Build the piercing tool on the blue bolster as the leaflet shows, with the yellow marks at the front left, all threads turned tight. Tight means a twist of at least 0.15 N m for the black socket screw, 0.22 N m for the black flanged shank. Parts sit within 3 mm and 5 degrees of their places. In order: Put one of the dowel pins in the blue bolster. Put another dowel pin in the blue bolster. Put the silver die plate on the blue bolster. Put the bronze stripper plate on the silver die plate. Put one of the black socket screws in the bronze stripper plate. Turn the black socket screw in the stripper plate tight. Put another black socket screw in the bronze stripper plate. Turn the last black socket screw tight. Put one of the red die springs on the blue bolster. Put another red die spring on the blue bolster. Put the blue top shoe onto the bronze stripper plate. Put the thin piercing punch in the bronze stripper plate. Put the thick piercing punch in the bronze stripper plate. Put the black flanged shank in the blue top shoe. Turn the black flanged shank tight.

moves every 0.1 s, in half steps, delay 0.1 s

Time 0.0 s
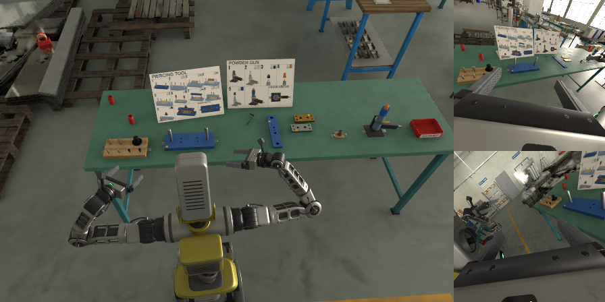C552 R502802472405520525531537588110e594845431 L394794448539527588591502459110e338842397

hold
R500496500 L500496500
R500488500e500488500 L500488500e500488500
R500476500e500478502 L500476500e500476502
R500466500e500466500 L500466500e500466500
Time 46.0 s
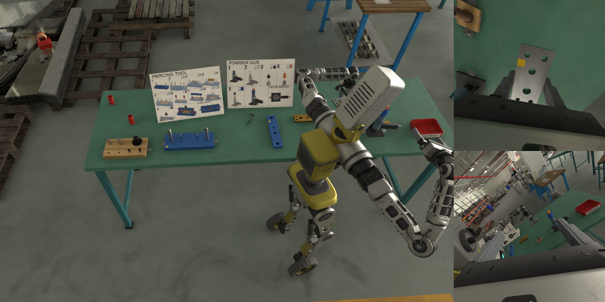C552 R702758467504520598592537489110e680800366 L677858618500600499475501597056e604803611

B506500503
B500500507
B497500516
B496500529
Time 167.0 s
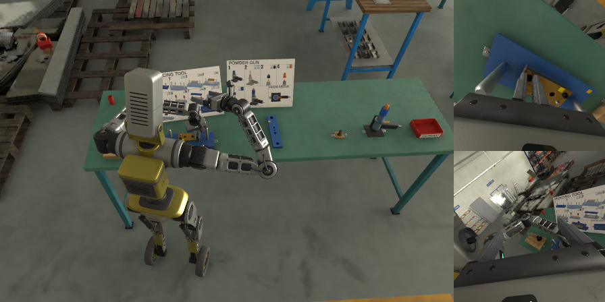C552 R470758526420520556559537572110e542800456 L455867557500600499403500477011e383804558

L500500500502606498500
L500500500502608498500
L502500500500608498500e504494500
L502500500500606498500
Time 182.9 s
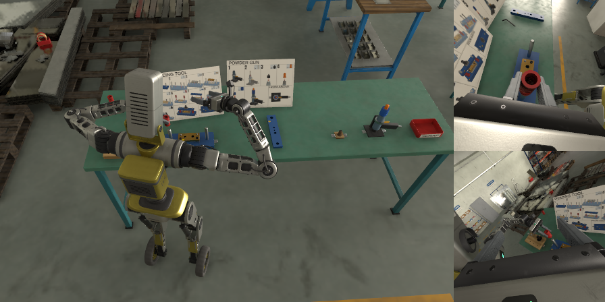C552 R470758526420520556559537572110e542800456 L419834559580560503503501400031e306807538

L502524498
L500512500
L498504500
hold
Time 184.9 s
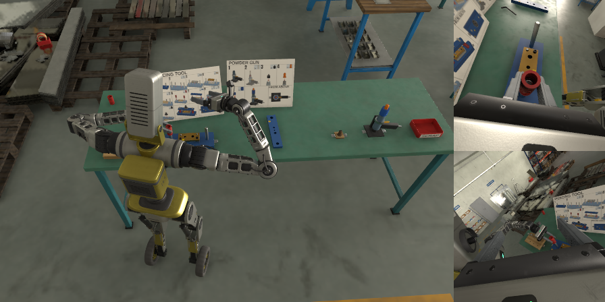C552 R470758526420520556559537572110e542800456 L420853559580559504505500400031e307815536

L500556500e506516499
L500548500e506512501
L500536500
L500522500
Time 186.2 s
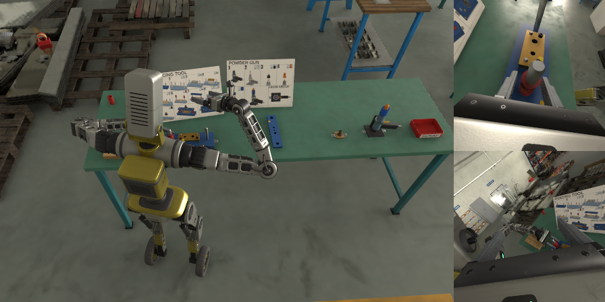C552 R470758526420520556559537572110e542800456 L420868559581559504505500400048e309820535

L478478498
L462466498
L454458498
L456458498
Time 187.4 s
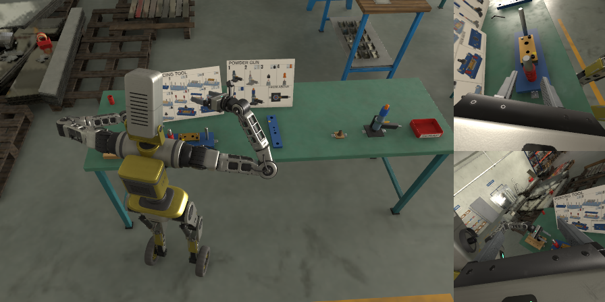C552 R470758526420520556559537572110e542800456 L407855558580559504475539412048e298809526

L500500500586564506500
L500500500586562506500e500496502
L500500500586562504500
L500500500586564504500
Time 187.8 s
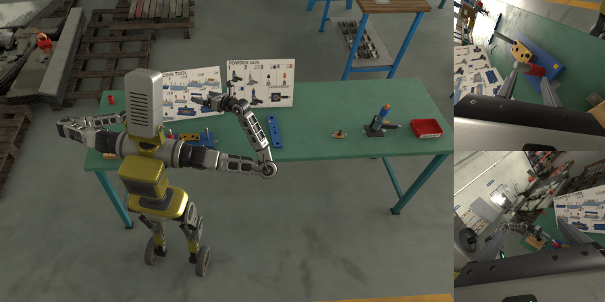C552 R470758526420520556559537572110e542800456 L407855558580560504444578472048e298809526

L500502500586564504500
L500500500586564504500
L500500500586562506500
L500500500586562506500
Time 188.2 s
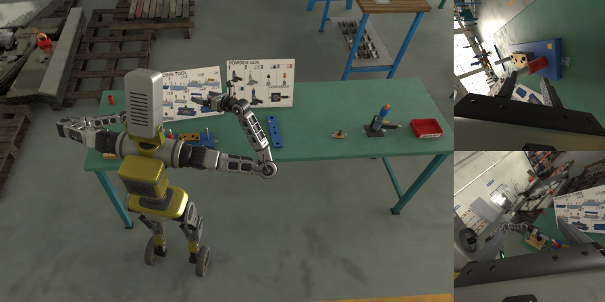C552 R470758526420520556559537572110e542800456 L407855558581559504447569550048e298810526

L500500500586562504500
L500500500586564504500
L500500500586564506500e500496502
L500500500586562504500
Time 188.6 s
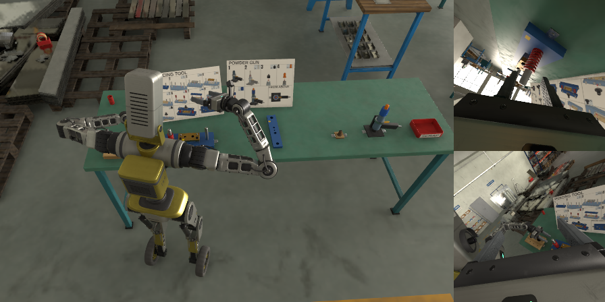C552 R470758526420520556559537572110e542800456 L407855558581559504482518597048e298811525

L500500502586562504500
L500500500586562506500
L498500502580558505516
L489500509554538507500
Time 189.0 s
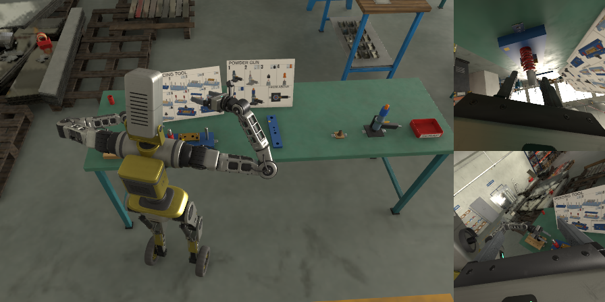C552 R470758526420520556559537572110e542800456 L407855558581559505528456585048e298810525

L474500520525514512500
L456498536516502520500
L441498549518498526500
L433498554521498528500
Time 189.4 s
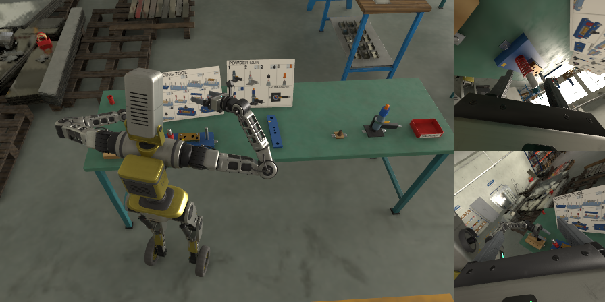C552 R470758526420520556559537572110e542800456 L401855563576565508546439564064e297808524

L430498556521498530500
L430498556521498530500
L430498558521500530500
L428498558521500530500
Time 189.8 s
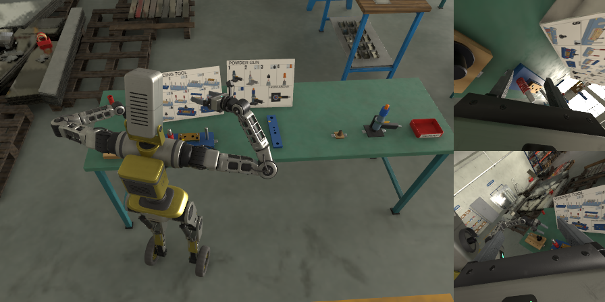C552 R470758526420520556559537572110e542800456 L386855575560578520559440555064e295804522

L428500558521498530500
L428500558523498530500
L430500558523498530500
L428502558521498530500
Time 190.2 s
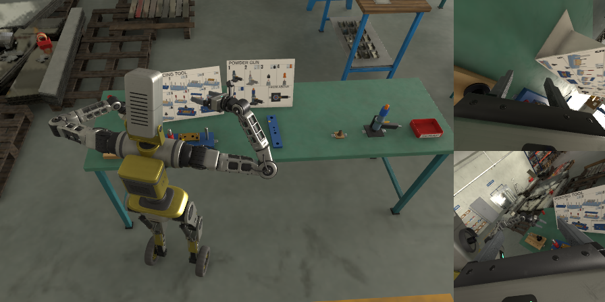C552 R470758526420520556559537572110e542800456 L371855587541585534571447546064e294802521

L430504556521498530500
L428504556521498532500
L428504558521498530500
L430504558523500530500
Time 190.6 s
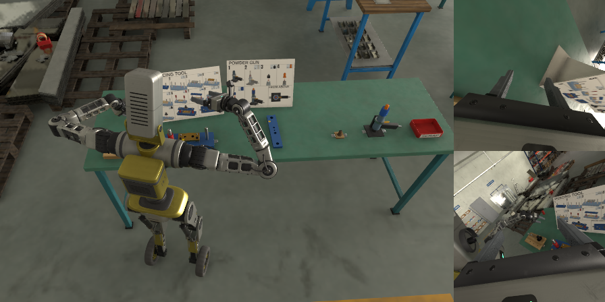C552 R470758526420520556559537572110e542800456 L355855600521585548582458539064e294801521

L430506556523500530500
L430506556521498530500e503502506
L430508556521498530500e505504509
L430506558523498530500e505506509
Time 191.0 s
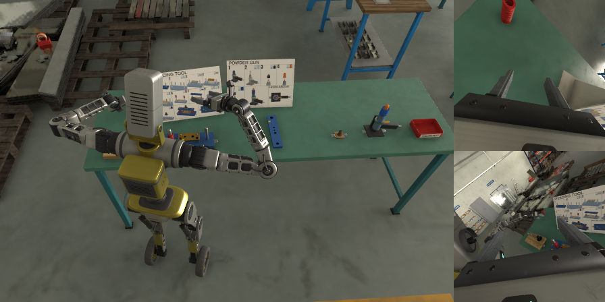C552 R470758526420520556559537572110e542800456 L340856612502579562590471533064e294802522

L430508556523498530500
L431506554521498530500
L435510550519500528500
L446506545518500524500
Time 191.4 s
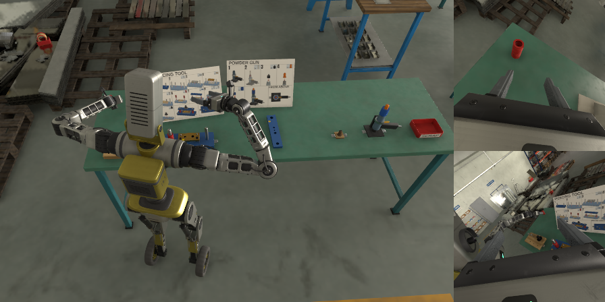C552 R470758526420520556559537572110e542800456 L325858624485566574594487531064e296804525

L456508536514500519500
L467514533511498513500
L475522534507498509500
L483522529504500504500
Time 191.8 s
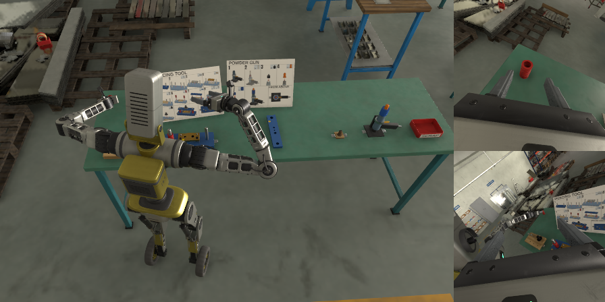C552 R470758526420520556559537572110e542800456 L314860633476555580595498530064e298808527

L490516519
L497508508502500500500
L500502502
hold
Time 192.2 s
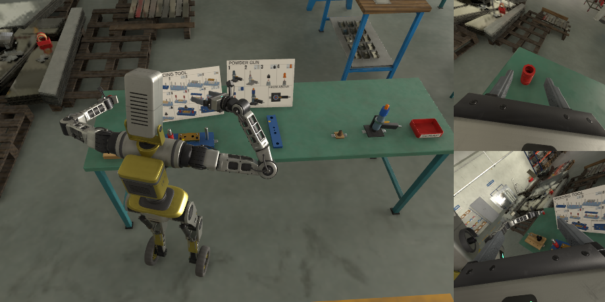C552 R470758526420520556559537572110e542800456 L312863638475552581595500530064e301811530

hold
L495510512
L492520521500500500487
L491528529
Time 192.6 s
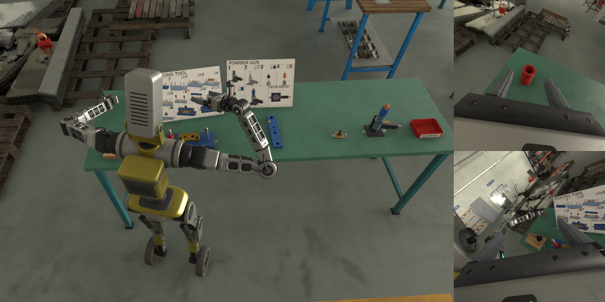C552 R470758526420520556559537572110e542800456 L311864639474552581595500530064e302811530

L489532531500498502500
L491532531
L491528527
L492520519
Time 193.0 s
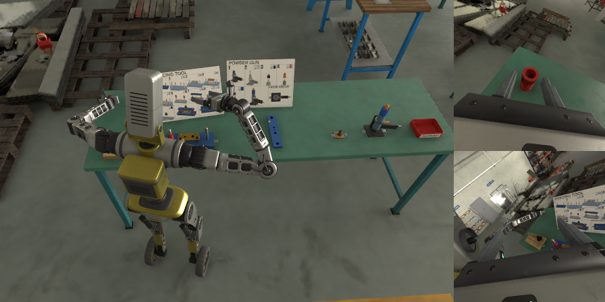C552 R470758526420520556559537572110e542800456 L309871645473552581595500531051e308816536

L495514514
hold
L500502502
hold
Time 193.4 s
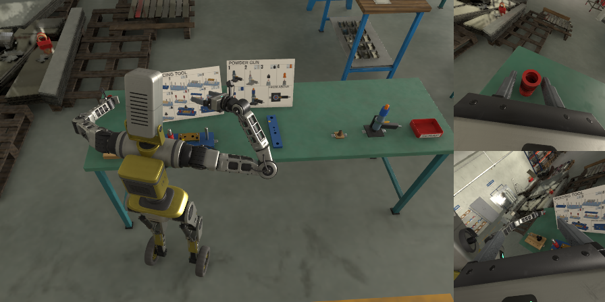C552 R470758526420520556559537572110e542800456 L308874649473552581595500531051e311818538

L500500500500500500460
L500500500500500500460
L500500500500500500460
L500500500500500500490
L500500500500500500490
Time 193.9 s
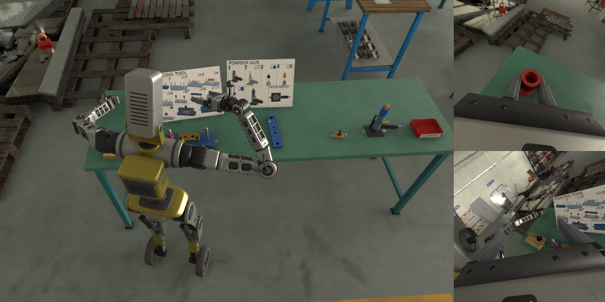C552 R470758526420520556559537572110e542800456 L308874649473552581595500531031e311818538

L500500500500500500490
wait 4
L500482500
L502462500
L513450495500504500500
L530450485500506500500
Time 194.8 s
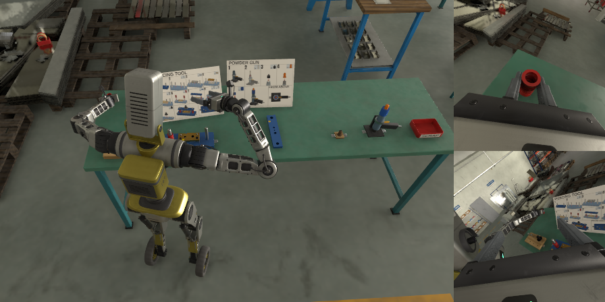C552 R470758526420520556559537572110e542800456 L309869649474552581595500531031e310816538

L555460473500510500500
L576472463500514500500
L589480454500516500500
L597480453500518498500
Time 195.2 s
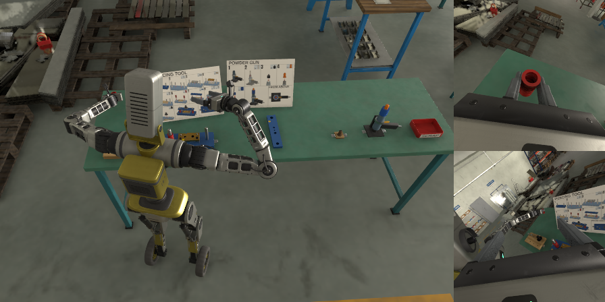C552 R470758526420520556559537572110e542800456 L322861642481552583597500522031e304812534

L599480451500518500500
L599482451500518500500
L599482451500518500500
L601482451500520500500
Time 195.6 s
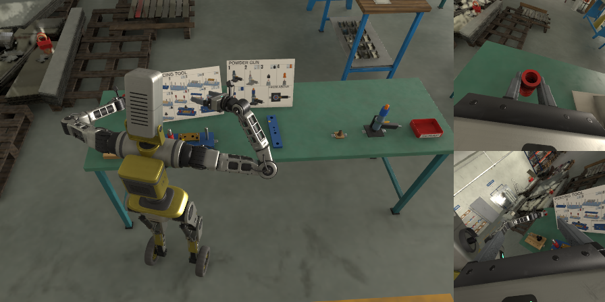C552 R470758526420520556559537572110e542800456 L343857631492552585600500509031e302811531

L601480449500520500500
L599480449500518500500e511500515
L599480451500518500500
L599480451500518500500
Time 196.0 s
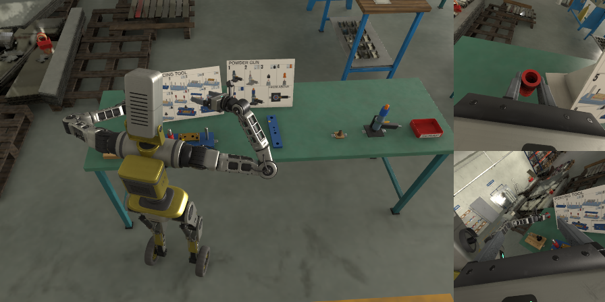C552 R469758526420520556559537572110e542800456 L365853620504552585600501495031e303811533

L599480451500518500500
L599480449500518498500
L599480449500520498500
L599480449500520500500
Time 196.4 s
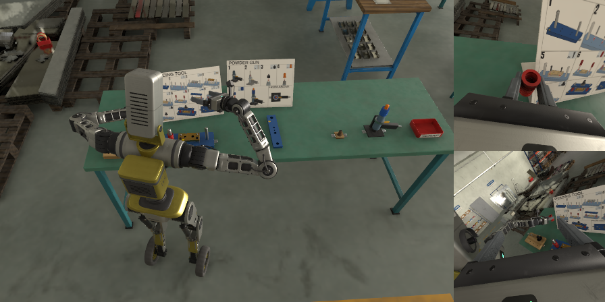C552 R470758526420520556559537572110e542800456 L386848609516552584598500481031e309814538

L599480449500518500500
L599480449500518500500
L599480449500518500500
L599480449500518500500
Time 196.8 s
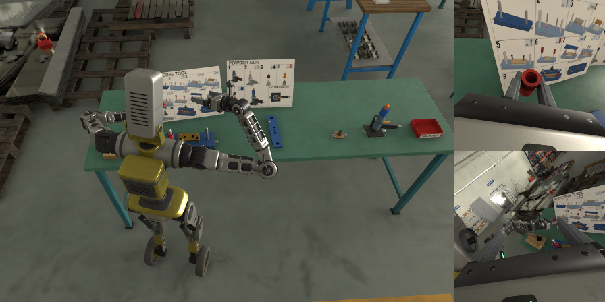C552 R470758526420520556559537572110e542800456 L408844598527552581595500468031e319818545

L599480449500520500500
L597480449500520500500
L597480449500518500500
L597480447500518500500
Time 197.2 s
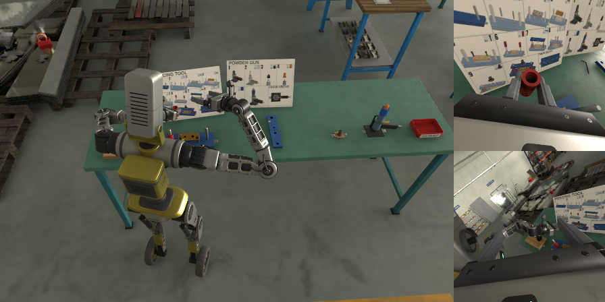C552 R470758526420520556559537572110e542800456 L429840586538552576589500455031e335821553

L599480447500518500500
L597480447500518498500
L597478449500520498500
L595480451500518500500
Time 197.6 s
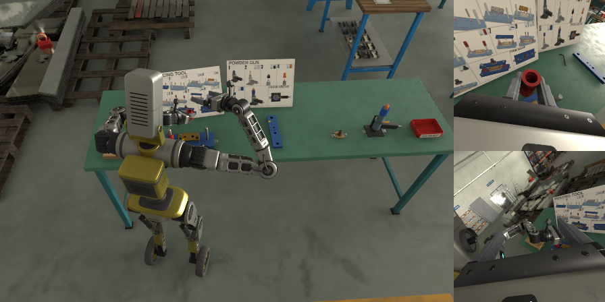C552 R470758526420520556559537572110e542800456 L451836575548552571582500443031e355822557

L585484454500516500500
L570490460500514500500
L549508470500510500500
L532526483500506500500
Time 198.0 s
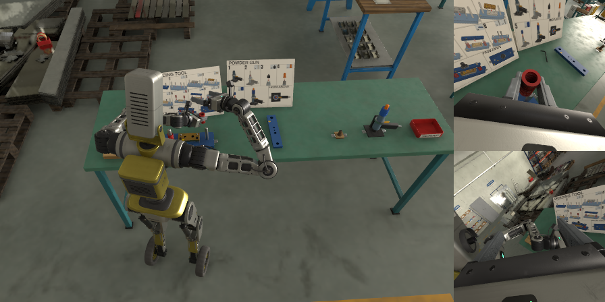C552 R470758526420520556559537572110e542800456 L468833565556552565576501434031e371820557

L517530492500504498500
L504524496
L498512500
hold
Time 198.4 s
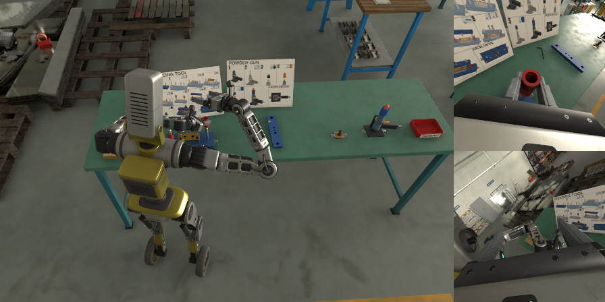C552 R470758526420520556559537572110e542800456 L471839564558552563574500433031e374822555

L500502500
hold
hold
hold
L500508500
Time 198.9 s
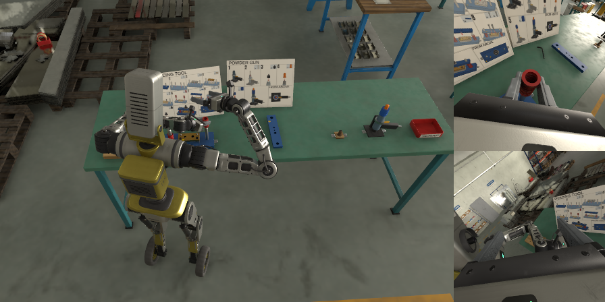C552 R470758526420520556559537572110e542800456 L471839564557552563574500433031e373823555

L502516500
L500518500
L500514498498500502500
L500510500
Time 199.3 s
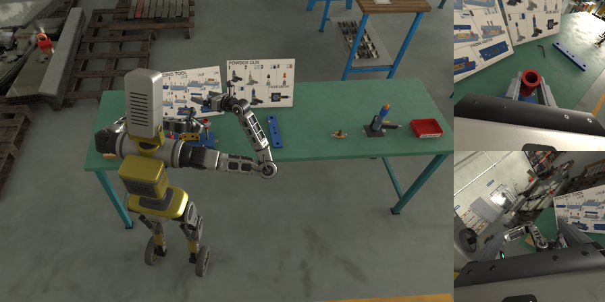C552 R470758526420520556559537572110e542800456 L471842564557552563574500433031e373824555

L500508500500500500500
hold
hold
hold
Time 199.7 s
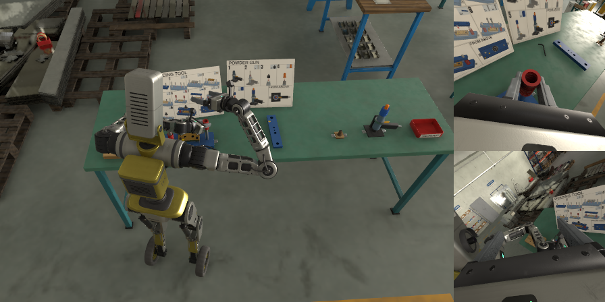C552 R470758526420520556559537572110e542800456 L471844564557553563574500433031e373825555

L500514500
L500530500
L500546500
L500556500
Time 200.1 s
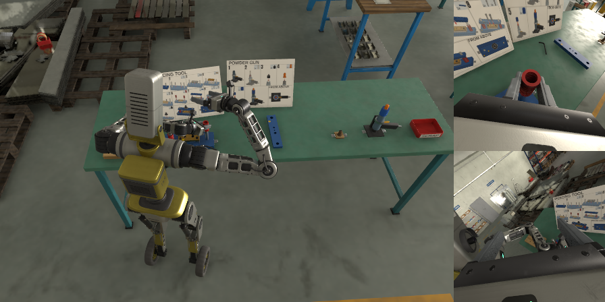C552 R470758526420520556559537572110e542800456 L471848564557553563574500433031e373826554

L500562500
L500560500
L498556498
L498548500
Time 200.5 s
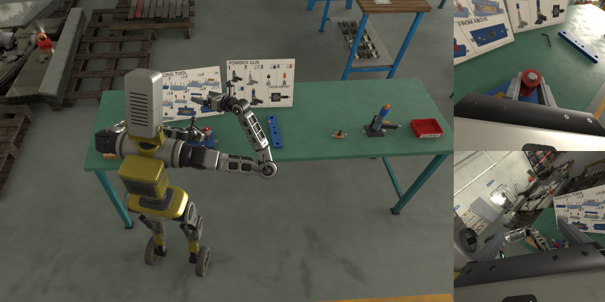C552 R470758526420520556559537572110e542800456 L471861564557552563574500433031e371831551

L500536500
L500522500
L500510498
hold
